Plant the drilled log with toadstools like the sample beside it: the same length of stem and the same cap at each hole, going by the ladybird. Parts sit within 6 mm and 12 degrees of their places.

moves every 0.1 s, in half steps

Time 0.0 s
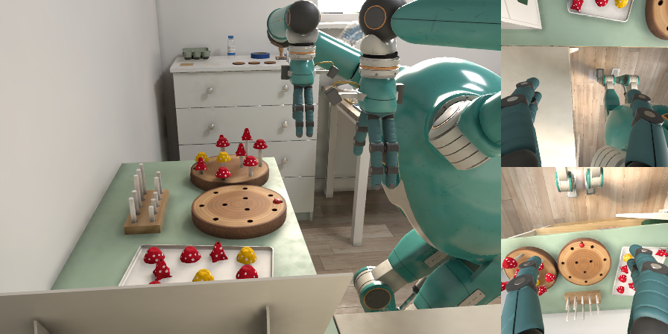C522 R527571496501600499503499400126t500425646i512574647m488574647e522524569 L548568419499600500497500600126t500575645i512426647m488426647e611516378

hold
B503499506
B510497520
B518495539
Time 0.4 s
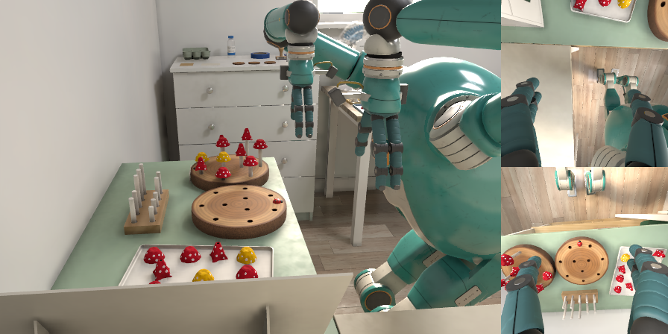C522 R527571494501600499506499400126t500425646i512574647m488574647e519524567 L549567418499600500495500600126t500575645i512426647m488426647e612516378

B525494553
B529494559
B527494556
B522495546
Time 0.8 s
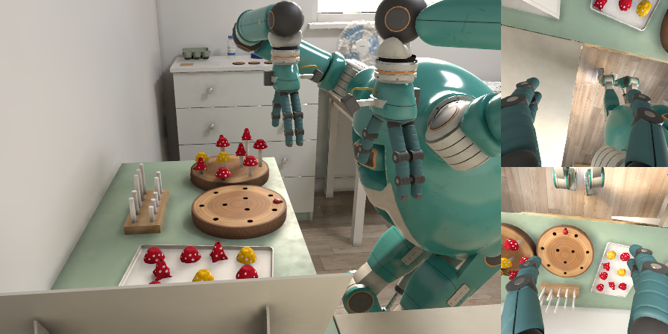C522 R516571479501600500524499403126t500425646i512574647m488574647e499524551 L552568408499600500477500597126t500575645i512426647m488426647e621516380

B513497529
hold
hold
hold
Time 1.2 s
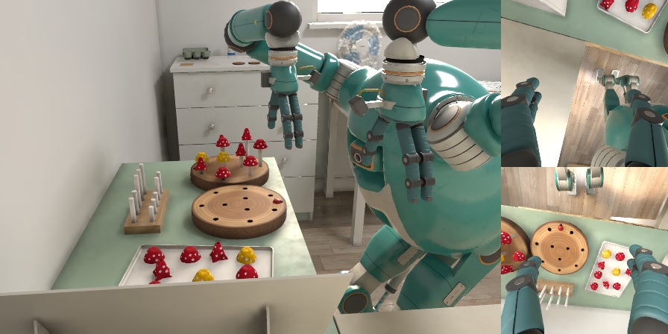C522 R515571476501600500527499404126t500425646i512574647m488574647e493524546 L554568406499600500474500597126t500575645i512426647m488426647e624516381

hold
hold
hold
hold
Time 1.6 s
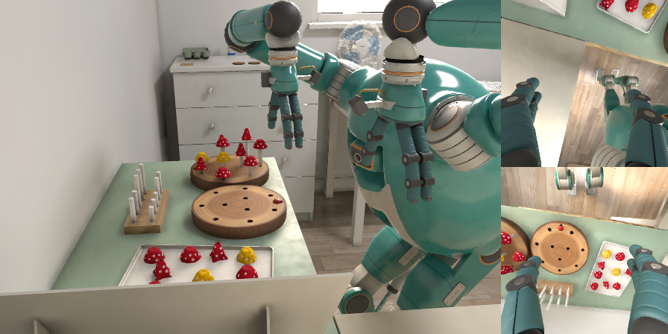C522 R515571476501600500527499404126t500425646i512574647m488574647e493524546 L554568406499600500474500597126t500575645i512426647m488426647e624516381

R493500503t500502500i500498500m500498500
R482500505500498500500t500511500i500489500m500489500
R477498506t500512500i500488500m500488500
R473498508500498500500t500510499i500489499m500489499
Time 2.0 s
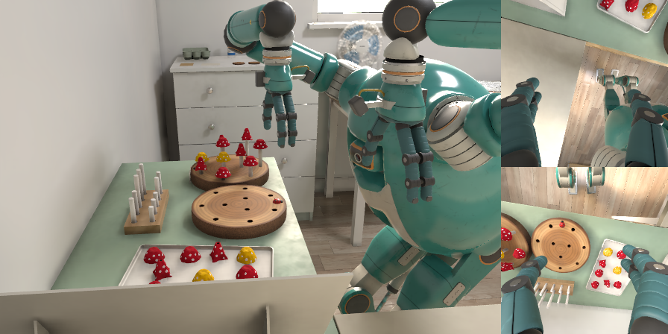C522 R512571477501600500528499404109t500436646i512562647m488562647e493525547 L554568406499600500474500597126t500575645i512426647m488426647e624516381

R461500510500496500500t500507499i500490499m500490499
R449504510500492500500t500506500i500489500m500489500
R442506513500492500500t500506500i500488500m500488500
R438506515500492500500t500506500i500488500m500488500
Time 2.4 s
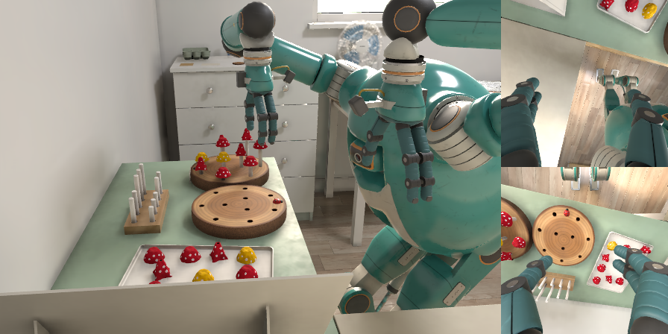C522 R501572480501600499533499405088t500444646i512549647m488549647e491528551 L554568406499600500474500597126t500575645i512426647m488426647e624516381

R435510516502490501500t500508500i500488500m500488500
R434512517502488501500t500508500i500488500m500488500e496510517
R432516516500488500500t500509500i500488500m500488500
R432514516499488502500t500509500i500488500m500488500
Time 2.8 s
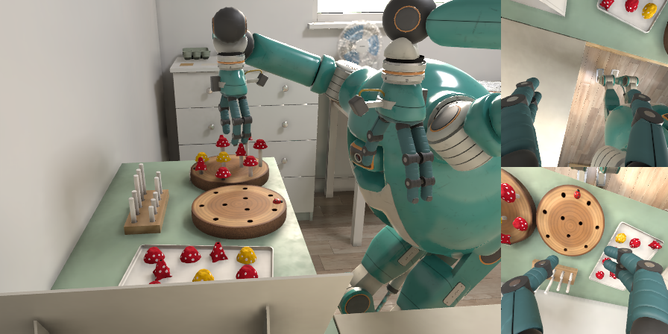C522 R486574484501600500541499409064t500454646i512535647m488535647e490531555 L554568406499600500474500597126t500575645i512426647m488426647e624516381

R432518516500488500500t500509500i500488500m500488500
R435520516500486500500t500509500i500489500m500489500
R435522516500486500500t500512500i500495500m500495500
R435522516500488503500t500512500i500496500m500496500
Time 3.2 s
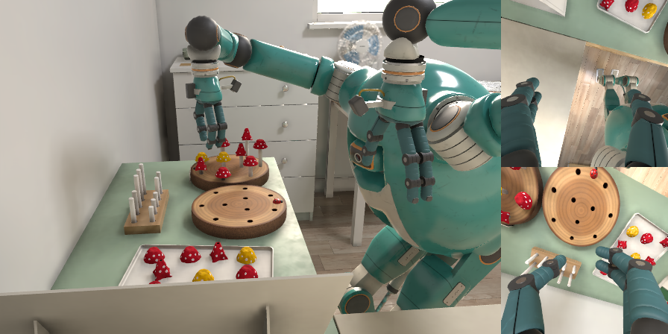C522 R472579487501600500550499413041t500466646i512524647m488524647e488536557 L554568406499600500474500597126t500575645i512426647m488426647e624516381

R435522516500488503500t500512500
R435522516500486500500t500503499i500496499m500496499
R435524516500486500500t500510496i500490497m500490497e497514498
R435526516500488500500t500503500i500498500m500498500e497508493
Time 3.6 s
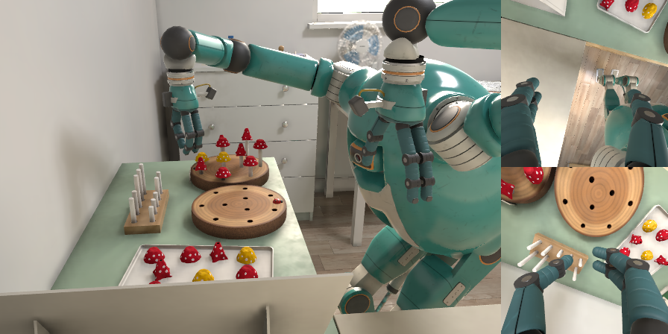C522 R460583490501600500557499418028t500474644i512520646m488520646e487540557 L554568406499600500474500597126t500575645i512426647m488426647e624516381

R436524514499488502500t500511498i500494499m500494499e495514489
R436524514499488502500t500499502i500505502m500505502e496514488
R437528517500488500500
R435526516502488501500i500505501m500505501
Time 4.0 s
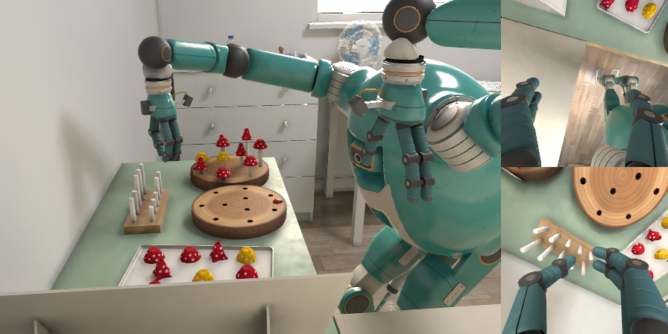C522 R446588494501600500564499423024t500478645i512520646m488520646e487542554 L554568406499600500474500597126t500575645i512426647m488426647e624516381

R439526514502490501500
R443524511499492502500
R446524514499492502500
R449522513500494500500
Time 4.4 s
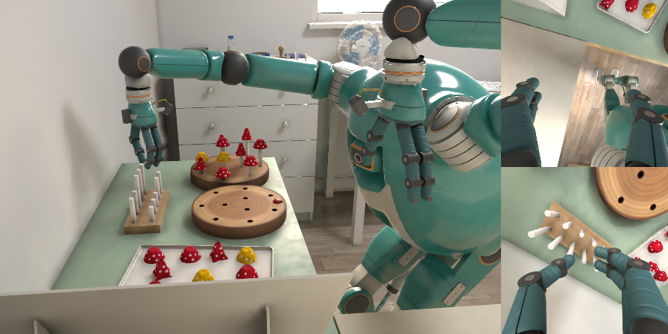C522 R432594498500600500570500428028t500477646i512522647m488522647e486546548 L554568406499600500474500597126t500575645i512426647m488426647e624516381

R460518509500496500500
R471514504
R477510506499498502500
R482506505
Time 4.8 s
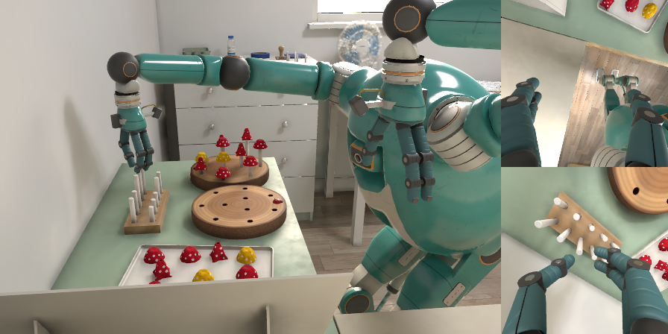C522 R425597499500600499571499430028t500477646i512522647m488522647e487548540 L554568406499600500474500597126t500575645i512426647m488426647e624516381

R490504503502498501500
hold
R500500500500500500500
hold
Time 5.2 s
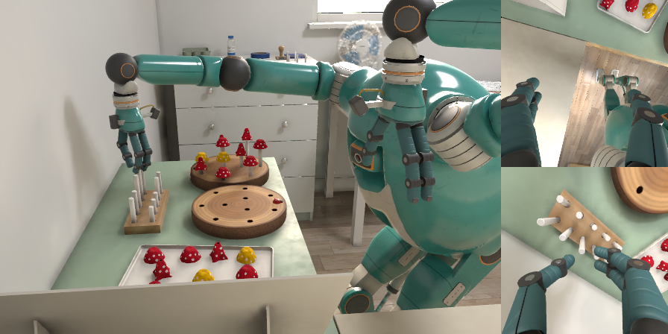C522 R425597499500600500571500430028t500477646i512522647m488522647e487548538 L554568406499600500474500597126t500575645i512426647m488426647e624516381

hold
R497504505
R494510508
R494520508
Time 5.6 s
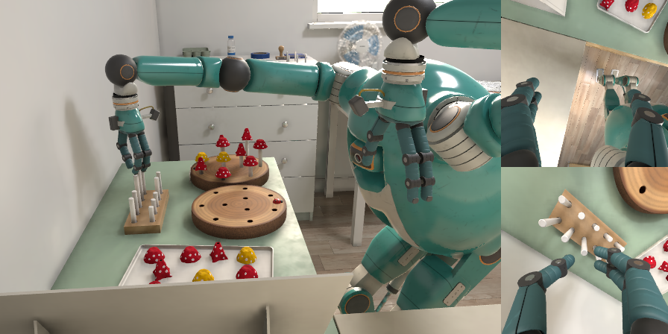C522 R424599500500600500571500430028t500477646i512522647m488522647e487549538 L554568406499600500474500597126t500575645i512426647m488426647e624516381

R497530505
R497532500
R500530500
R500524500
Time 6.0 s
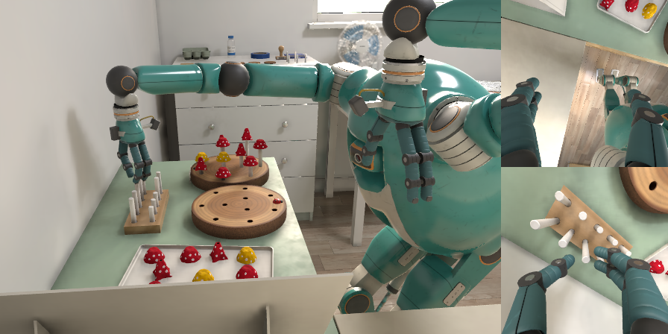C522 R424605501500600500571500430028t500477646i512522647m488522647e486552540 L554568406499600500474500597126t500575645i512426647m488426647e624516381

R500516500
R500508500
R500502500
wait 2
Rt500505500i500495500m500495500
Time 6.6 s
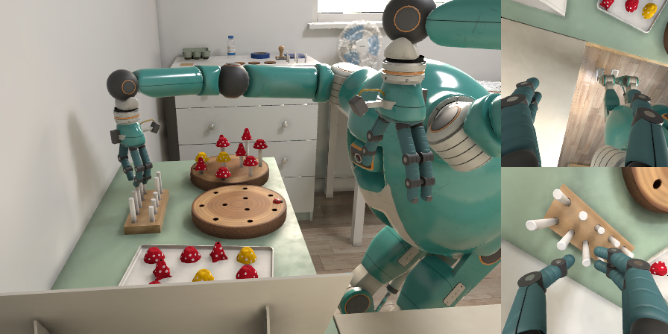C522 R423607501500600500571500430028t500477646i512522647m488522647e486554540 L554568406499600500474500597126t500575645i512426647m488426647e624516381

hold
Rt500505500i500495500m500495500
Rt500505500i500495500m500495500
Rt500505500i500495500m500495500
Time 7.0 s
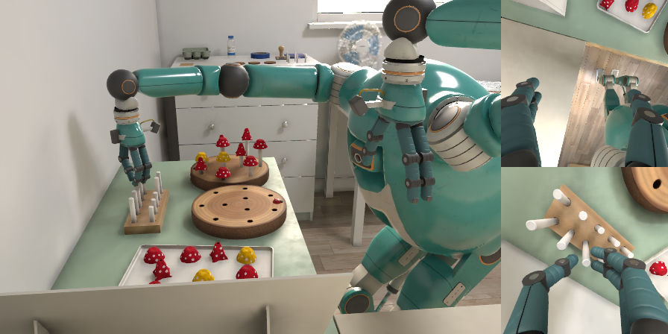C522 R423607501500600500571500430017t500483646i512516647m488516647e486554540 L554568406499600500474500597126t500575645i512426647m488426647e624516381

Rt500505500i500495500m500495500
Rt500505500i500495500m500495500
Rt500505500i500495500m500495500
Rt500505500i500495500m500495500
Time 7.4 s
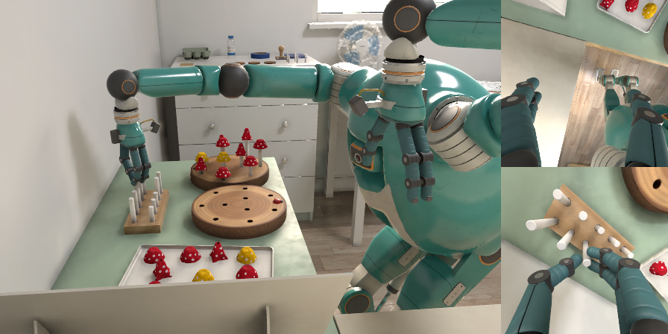C522 R423607501500600500571500430005t500489646i512511647m488511647e486554540 L554568406499600500474500597126t500575645i512426647m488426647e624516381

Rt500505500i500495500m500495500
Rt500502499i500499499m500498499
Rt500503498i500497498m500497498
hold
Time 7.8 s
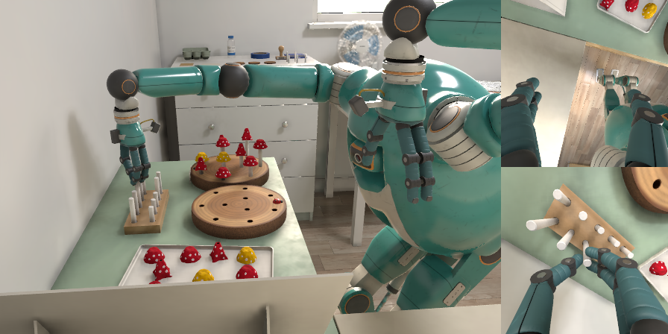C522 R423607501500600500571500430002t500490646i512509647m488509647e486554540 L554568406499600500474500597126t500575645i512426647m488426647e624516381

Rt500505498i500496499m500496499
hold
hold
hold
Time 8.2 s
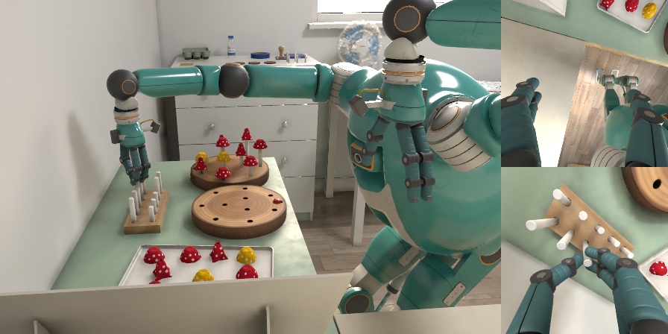C522 R423607501500600500571500430000t500491645i512509647m488508647e486554540 L554568406499600500474500597126t500575645i512426647m488426647e624516381

R500484500
R502466501
R508440499
R519426497e504456512
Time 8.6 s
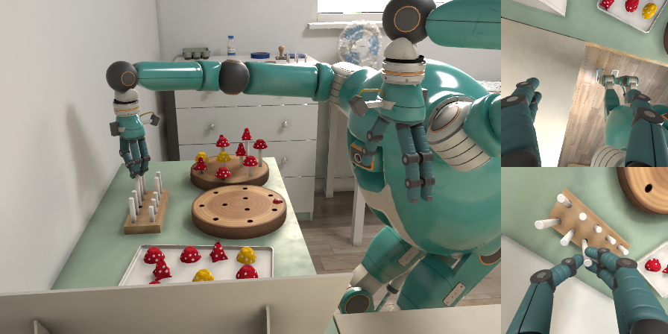C522 R424600501500600500571500430000t500491645i512509647m488508647e487550540 L554568406499600500474500597126t500575645i512426647m488426647e624516381

R541436494e499458543
R562458492
R576474492
R592478487
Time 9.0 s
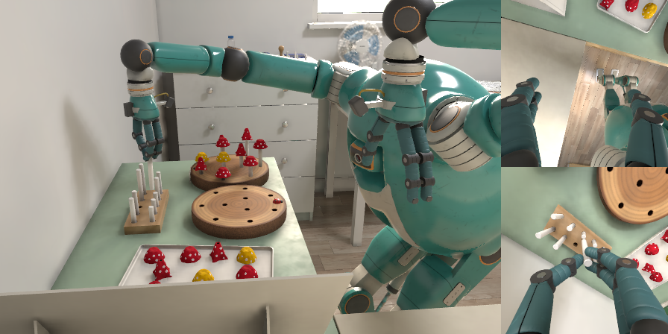C522 R436589499500600500571500430000t500491645i512509647m488508647e486544552 L554568407499600500474500597126t500575645i512426647m488426647e624516381

R611490485500500500500
R622502483e504496554
R627510482e505496542
R626518481e503498524
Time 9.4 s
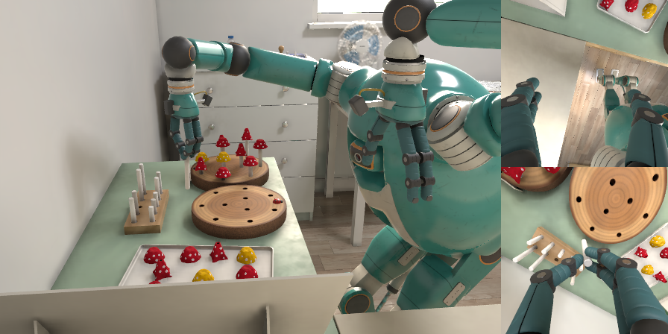C522 R461589495499600500571500430000t500491645i512509647m488508647e487542563 L554567406499600500474500597126t500575645i512426647m488426647e624516381

R626524481500500500500e502498514
R617526482
R606524484
R580522487
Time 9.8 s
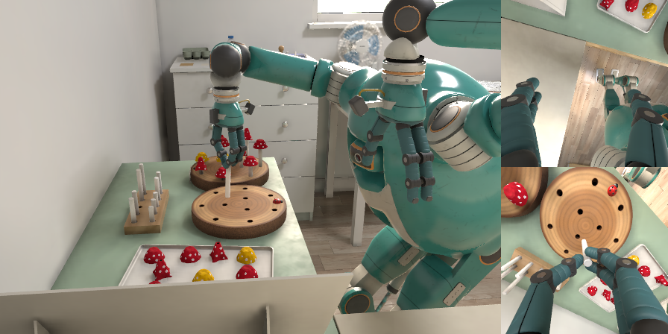C522 R486594491499600500571501430000t500491645i512509647m488508647e487542565 L554568406499600500474500597126t500575645i512426647m488426647e624516381

R550516491
R523506494
hold
hold
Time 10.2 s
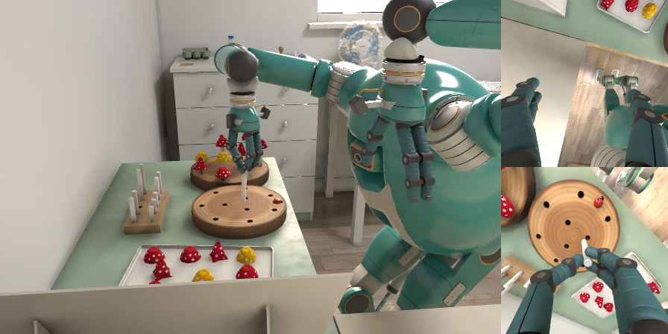C522 R494596490500600500571500430000t500491645i512509647m488508647e487543563 L554568406499600500474500597126t500575645i512426647m488426647e624516381

hold
R500502500498500499500
R503506500
R504510498497500498500
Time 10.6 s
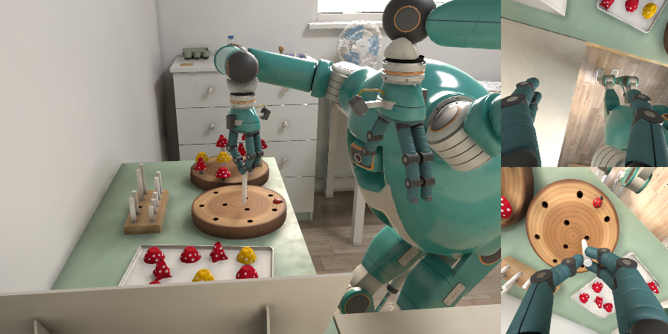C522 R494597490500600499571499430000t500491645i512509647m488508647e487543564 L554568406499600500474500597126t500575645i512426647m488426647e624516381

R506510499498500496500
R504510501498500496500
R506510499
R504510498498500499500
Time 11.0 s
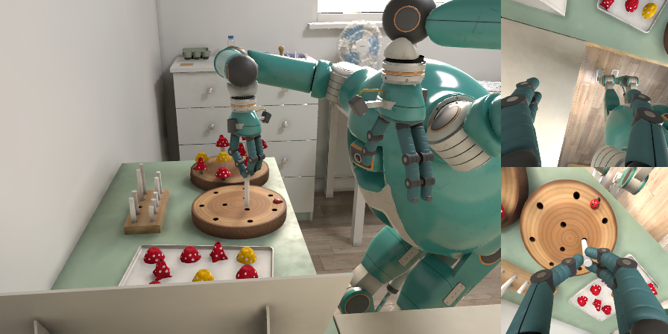C522 R495599490503600498571496430000t500491645i512509647m488508647e487545565 L554568406499600500474500597126t500575645i512426647m488426647e624516381

R501510498
R500510500
R500512500
R500512500
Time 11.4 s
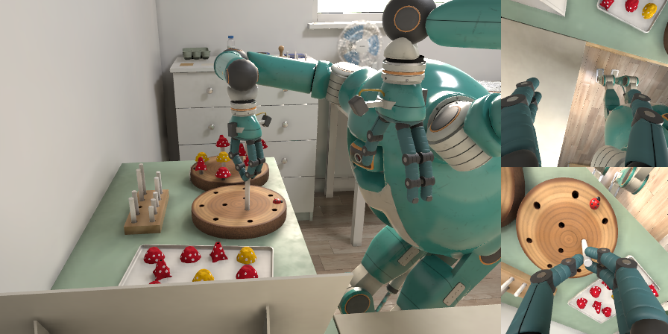C522 R495601490503600497571496430000t500491645i512509647m488508647e486546565 L554568406499600500474500597126t500575645i512426647m488426647e624516381

R500512500
R500512500
R500512500
R500510500
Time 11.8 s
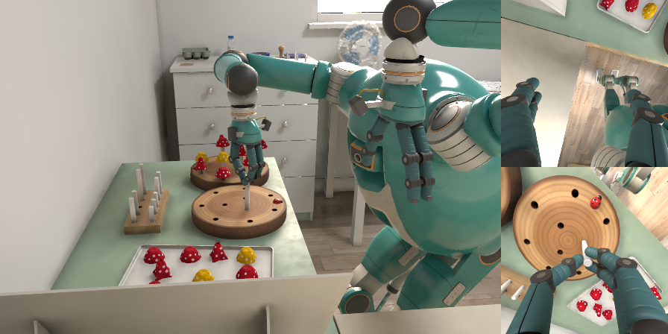C522 R495604490503600497571496430000t500491645i512509647m488508647e486548565 L554568406499600500474500597126t500575645i512426647m488426647e624516381

R500510500
R500512500
R500512500
R500510500
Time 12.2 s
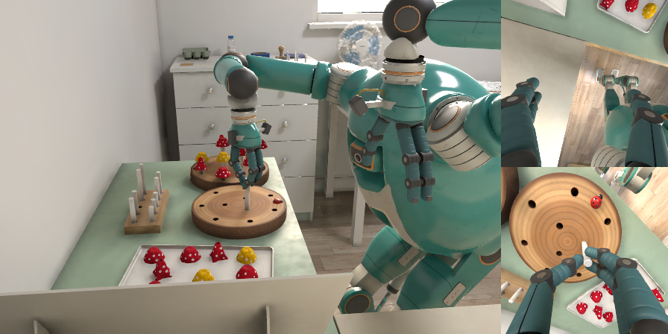C522 R495606490503600497571496430000t500491645i512509647m488508647e486549565 L554568406499600500474500597126t500575645i512426647m488426647e624516381

R500500500
hold
hold
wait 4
Rt500502499i500498499m500499499
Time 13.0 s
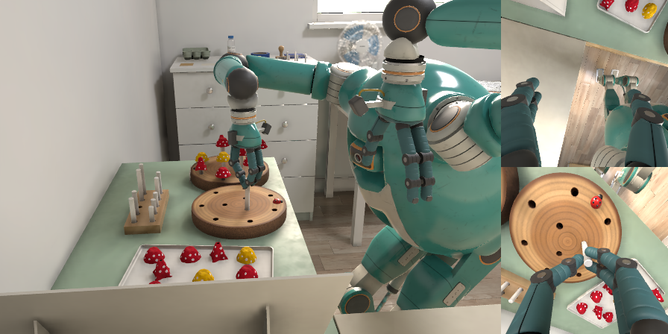C522 R495606490503600497571496430000t500491645i512509647m488508647e486549565 L554568406499600500474500597126t500575645i512426647m488426647e624516381

Rt500495500i500505500m500506500
Rt500488500i500511500m500512500
Rt500487500i500512500m500513500
Rt500490500i500511500m500511500
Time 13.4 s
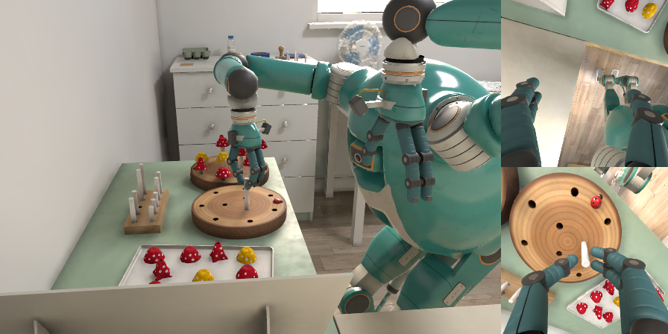C522 R495606490503600497571496430022t500480645i512519647m488519647e486549565 L554568406499600500474500597126t500575645i512426647m488426647e624516381

Ri500505500m500505500
hold
hold
R502490501
